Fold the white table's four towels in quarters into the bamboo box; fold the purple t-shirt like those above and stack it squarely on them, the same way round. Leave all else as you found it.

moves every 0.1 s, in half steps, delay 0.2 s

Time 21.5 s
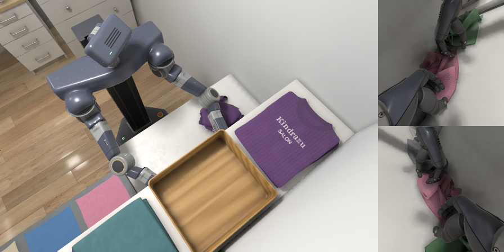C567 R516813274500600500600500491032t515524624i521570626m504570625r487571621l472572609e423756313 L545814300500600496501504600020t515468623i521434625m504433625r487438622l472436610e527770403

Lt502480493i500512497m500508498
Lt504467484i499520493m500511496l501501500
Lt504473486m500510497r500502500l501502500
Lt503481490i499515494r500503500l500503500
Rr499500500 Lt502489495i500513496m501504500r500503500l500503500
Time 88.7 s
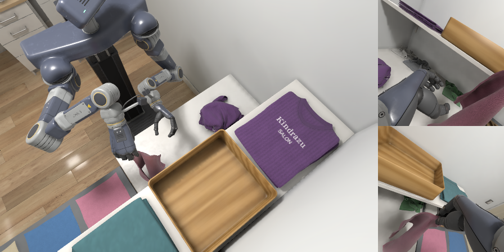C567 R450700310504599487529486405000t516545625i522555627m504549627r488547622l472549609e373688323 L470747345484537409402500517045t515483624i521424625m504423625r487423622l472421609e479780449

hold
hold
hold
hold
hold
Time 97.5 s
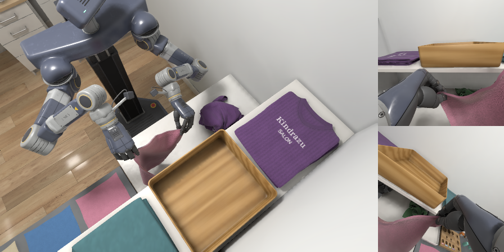C567 R451696309513597480553476419000t516545625i522555627m504549627r488547622l472549609e365693321 L492726340490574434420534550000t516460625i521448626m504453625r487453622l472451610e512750434

R500492500496492499500 L513460505512512486500
R500492498498492500500 L511460505512514484500
R500492498499490498500 L512460503510514484500
R500492498497490497500 L510460500510512486500
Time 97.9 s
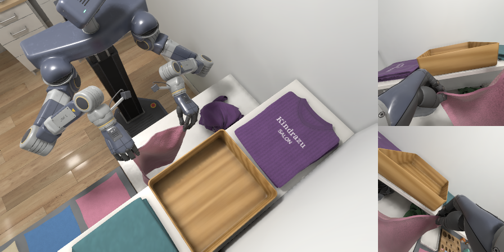C567 R451694308516596478558473423000t516545625i522555627m504549627r488547622l472549609e364694321 L496717341493582443431538562000t516460625i521448626m504453625r487453622l472451610e519737434

R501492496497492497500 L508460500512512486500
R501492496499492498500 L506458499512512484500
R501492496499490498500 L507458498510512484500
R503492497497490497500 L507458498510512484500e508450494
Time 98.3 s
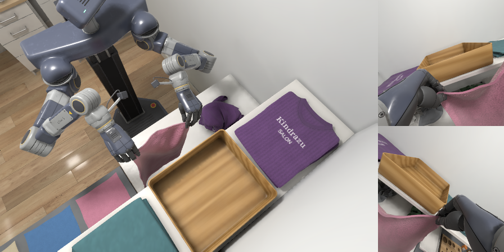C567 R452693307519596478563471428000t516545625i522555627m504549627r488547622l472549609e362696321 L499708341498587451442539572000t516460625i521448626m504453625r487453622l472451610e521727432

R503492497497490497500 L507460496510512486500
R501490496499490498500 L509458496510512486500
R501490496499492498500 L507458496512514484500
R503492497497492497500 L506458493512512484500
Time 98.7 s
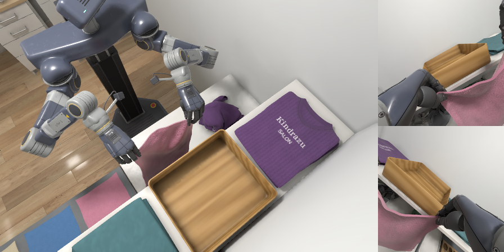C567 R453691306522595478567469433000t516545625i522555627m504549627r488547622l472549609e362697321 L501701340503590457452539579000t516459625i521448626m504453625r487453622l472451610e522718430

R503492497497492497500 L506460493510510486500
R501492496499492498500 L503464495509510488500
R501492496498494500500 L503472497506508491500
R500494498498496500500 L502482499504506493500i496529484
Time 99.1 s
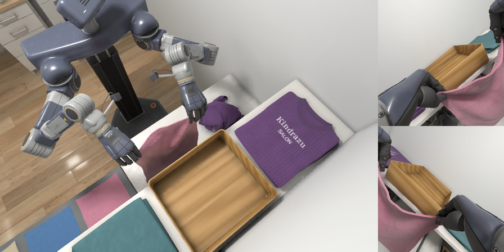C567 R454689304526594478571466438000t516545625i522555627m504549627r488547622l472549609e362699320 L503691339510594466465535587000t517459625i521448626m504453625r487453622l472451610e521706426

L500492500
hold
hold
L499498504
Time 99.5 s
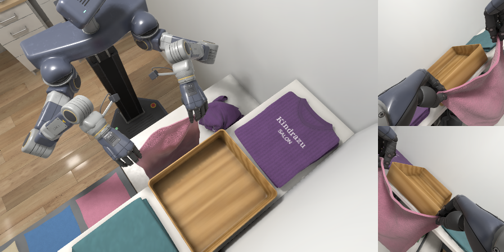C567 R454689304526594478572466440000t516545625i522555627m504549627r488547622l472549609e362699320 L503689338512594468468535588000t517459625i522448626m504453625r487453622l472451610e520704425

hold
hold
hold
hold
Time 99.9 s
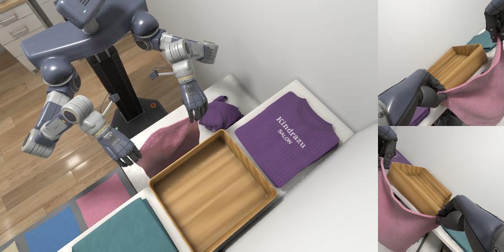C567 R454689304526594478572466440000t516545625i522555627m504549627r488547622l472549609e362699320 L504689338512594467468535588000t517459625i522448626m504453625r487453622l472451610e521704426

hold
hold
hold
hold
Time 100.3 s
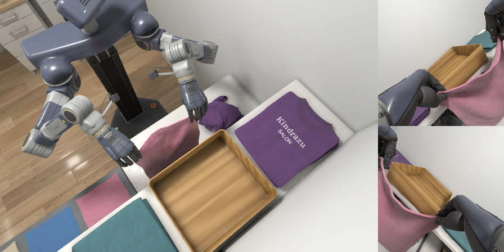C567 R454689304526594478572466440000t516545625i522555627m504549627r488547622l472549609e362699320 L504689338512594467468535588000t517459625i522448626m504453625r487453622l472451610e521704426

hold
hold
hold
hold
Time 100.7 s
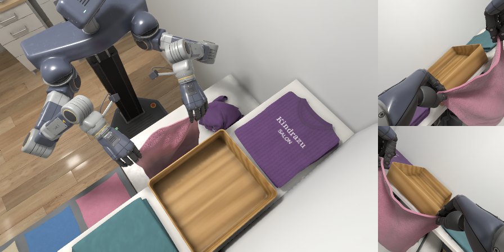C567 R454689304526594478572466440000t516545625i522555627m504549627r488547622l472549609e362699320 L504689338512594467468535588000t517459625i522448626m504453625r487453622l472451610e521704426

hold
hold
hold
hold
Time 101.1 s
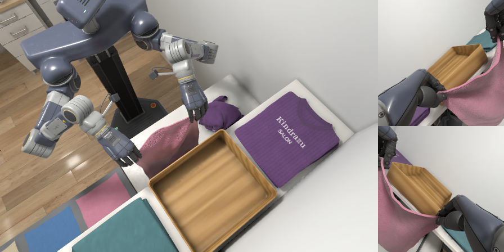C567 R454689304526594478572466440000t516545625i522555627m504549627r488547622l472549609e362699320 L504689338512594467468535588000t517459625i522448626m504453625r487453622l472451610e521704426

hold
hold
hold
hold
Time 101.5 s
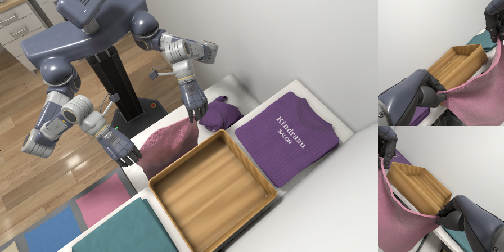C567 R454689304526594478572466440000t516545625i522555627m504549627r488547622l472549609e362699320 L504689338512594467468535588000t517459625i522448626m504453625r487453622l472451610e521704426

hold
hold
hold
hold
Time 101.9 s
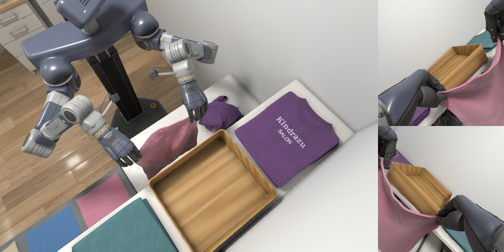C567 R454689304526594478572466440000t516545625i522555627m504549627r488547622l472549609e362699320 L504689338512594467468535588000t517459625i522448626m504453625r487453622l472451610e521704426

hold
hold
hold
hold
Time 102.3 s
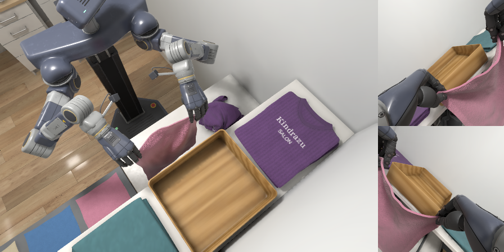C567 R454689304526594478572466440000t516545625i522555627m504549627r488547622l472549609e362699320 L504689338512594467468535588000t517459625i522448626m504453625r487453622l472451610e521704426

hold
hold
hold
hold
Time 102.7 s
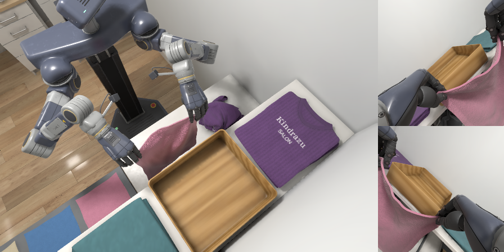C567 R454689304526594478572466440000t516545625i522555627m504549627r488547622l472549609e362699320 L504689338512594467468535588000t517459625i522448626m504453625r487453622l472451610e521704426

hold
hold
hold
hold
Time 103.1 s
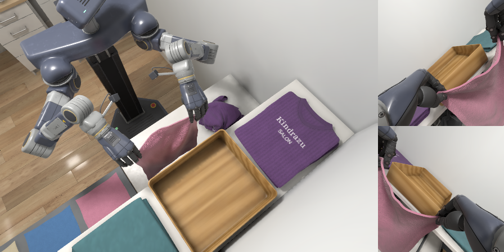C567 R454689304526594478572466440000t516545625i522555627m504549627r488547622l472549609e362699320 L504689338512594467468535588000t517459625i522448626m504453625r487453622l472451610e521704426

R500504500 L500504498
R503512495e496508499 L505512495
R505522487e496510499 L511522490
R507532481 L515532487
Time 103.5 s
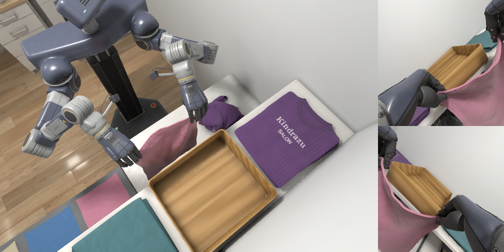C567 R455690303526594478572466440000t516545625i522555627m504549627r488547622l472549609e361700320 L504690338512594467468535588000t517459625i522448626m504453625r487453622l472451610e521705425

R509542482 L515542487e504526507
R508548485 L514546487
R503548488 L510548492500500500500
R500548492 L507550498
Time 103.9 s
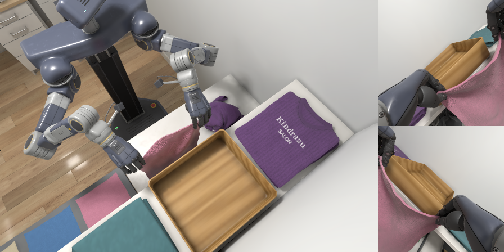C567 R457699299526594478572466440000t516545625i522555627m504549627r488547622l472549609e360706320 L508699334512594468468535588000t517459625i522448626m504453625r487453622l472451610e521711427

R498550500502500500500 L502548500502500500500
R497550505 L497550505
R493550511501500502500e487528503 L491550510504500501500e502530515
R490550516503498503500e483524504 L490550516506500501500
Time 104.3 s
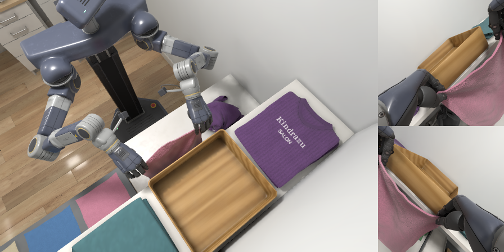C567 R457709298526594479572467439000t516545625i522555627m504549627r488547622l472549609e359712320 L509709334512594469468534589000t517459625i522448626m504453625r487453622l472451610e522717428

R487546519503498503500 L487546519505500503500
R487542521503498505500 L485542521505502503500
R484540525503498505500 L484540525506502501500
R481538526505498505500 L483538529506502501500
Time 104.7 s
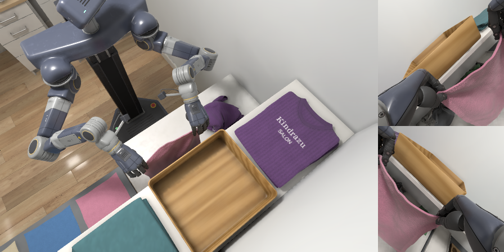C567 R455720301524595481573469439000t516545625i522555627m504549627r488547622l472549609e355718320 L506720337510595472467530590000t517459625i522448626m504453625r487453622l472451610e522724432

R478538532505498505500 L478536532506502501500
R477536536503498505500 L477534534506502501500
R477534536503498505500 L477534536506504501500e501518523
R476532537505496505500 L474534537506504501500
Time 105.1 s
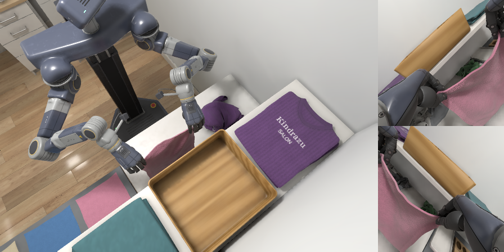C567 R450730308520597484575474439000t516545625i522555627m504549627r488547622l472549609e350725322 L501730344508597476469525591000t517459625i522448626m504453625r487453622l472451610e522731437

R474532539505498505500e477514509 L474534539506502501500
R474534539505498505500e477514509 L474534539508502502500
R474534537503498505500e481518510 L474532537508502502500
R477534536503498505500e485520511 L475534535505502503500
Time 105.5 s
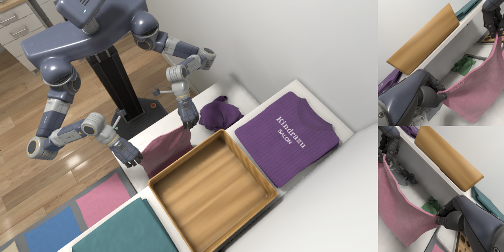C567 R444738316516598488577479440000t516545625i522555627m504549627r488547622l472549609e346728324 L496738352507598480470521593000t517459625i522448626m504453625r487453622l472451610e521736442

R477536534505496505500e485520513 L477536534505502503500
R479536534505496505500 L477536534508504502500
R479536534504496507500 L478536532508504502500
R478536532504496507500 L478536532508504502500
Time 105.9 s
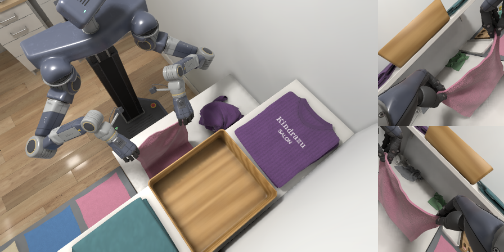C567 R439746323513599491579484441000t516545625i522555627m504549627r488547622l472549609e342733327 L490746360504599485472516595000t517459625i522448626m504453625r487453622l472451610e520741447

R478538532504496507500 L480538532510502502500
R480538532504498507500 L478538532510504502500
R480536532504498507500 L478538532508504502500e492516523
R480538532507496506500 L478538532508504502500
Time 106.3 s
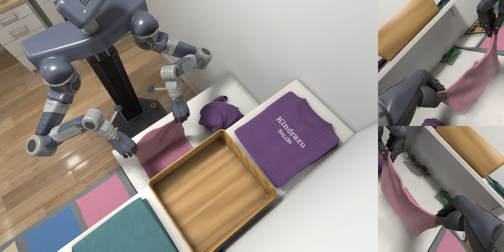C567 R434755330508600494581490443000t516545625i522555627m504549627r488547622l472549609e339738330 L486755366502600491474509596000t517459625i522448626m504453625r487453622l472451610e517747451

R480538530505496505500e481516518 L480536530508502502500
R480536530504496507500e485510513 L480536530508502502500
R481534528504498507500e487512511 L481534528508504502500
R484530525503498505500 L484530523
